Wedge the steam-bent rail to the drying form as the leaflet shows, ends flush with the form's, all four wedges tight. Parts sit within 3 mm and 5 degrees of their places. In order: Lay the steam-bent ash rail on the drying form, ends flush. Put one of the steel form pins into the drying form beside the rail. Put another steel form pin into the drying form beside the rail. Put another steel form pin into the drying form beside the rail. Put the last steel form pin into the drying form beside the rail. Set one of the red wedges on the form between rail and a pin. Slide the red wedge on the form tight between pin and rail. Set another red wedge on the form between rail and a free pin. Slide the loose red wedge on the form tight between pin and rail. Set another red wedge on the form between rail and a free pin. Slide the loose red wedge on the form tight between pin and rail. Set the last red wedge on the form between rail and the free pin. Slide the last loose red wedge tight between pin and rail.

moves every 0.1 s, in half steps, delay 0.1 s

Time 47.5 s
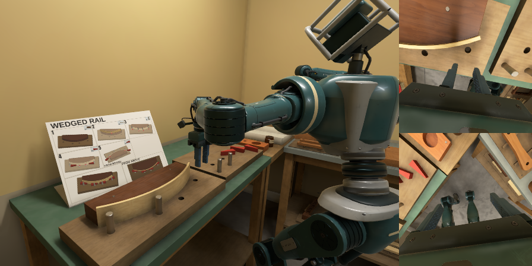C515 R626550527500600500595500532110e700505524 L502582439499600499560501580036e507524365

L568504597
L555506580
L540506561
L526506538
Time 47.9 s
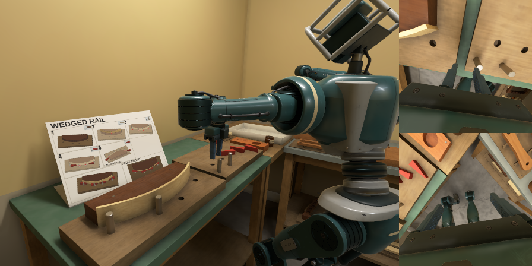C515 R626550527500600500595500532110e700505524 L516583460500600499561501579036e493523389

L516504522
hold
L500500502500500500500
hold
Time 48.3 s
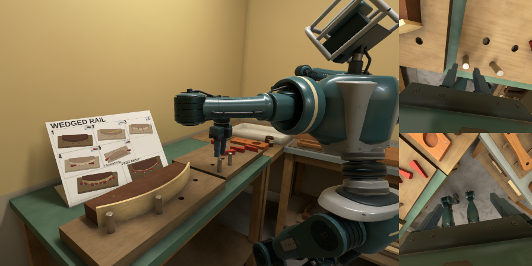C515 R626550527500600500595500532110e700505524 L520583466500600500561500579036e490523397

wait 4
L498500502
hold
hold
hold
L500522500
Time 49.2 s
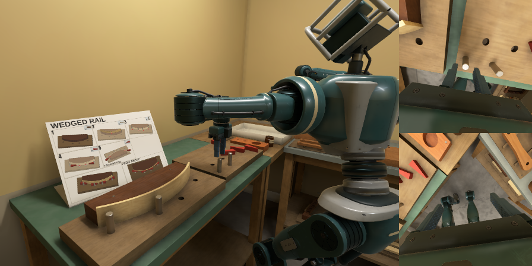C515 R626550527500600500595500532110e700505524 L520583466500600499561501579036e490523398

L500542502
L498544500
L498534500
L500518500502498502500
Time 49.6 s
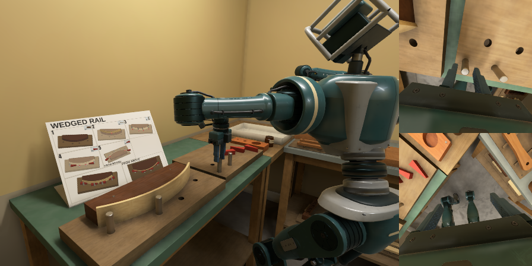C515 R626550527500600500595500532110e700505524 L520590466500600499561501579036e490523399

hold
L500500500500500500500
hold
L500500500500500500464
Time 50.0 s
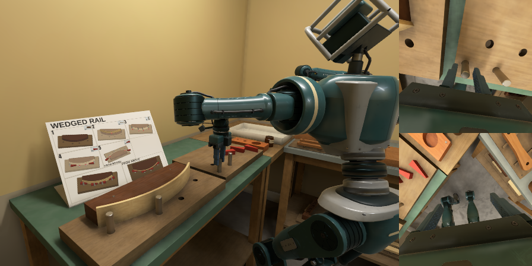C515 R626550527500600500595500532110e700505524 L520593466499600500560500580036e490524399

hold
hold
hold
hold
